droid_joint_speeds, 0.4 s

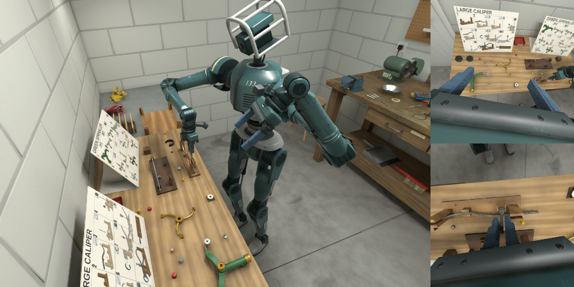R joints 75 35 -92 116 -106 86 -91, 369 -98 134, 1 1 -100, 13 99 1, 12. L joints 55 70 -4 115 -85 98 8, 419 337 480, 60 -35 -72, -51 -86 0, 110. Torso joints 501. Base. Camera 850 793 896, -47 -66 -58, -80 60 -2

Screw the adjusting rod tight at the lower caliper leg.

[-0.09, 0.01, 0.10, 0.00, -0.04, 0.07, 1.52, 1.00, 0.00, 0.00, 0.00, 0.00, 0.00, 0.00, 0.00, 0.00, 0.001, 0.000, 0.000, 0.000]
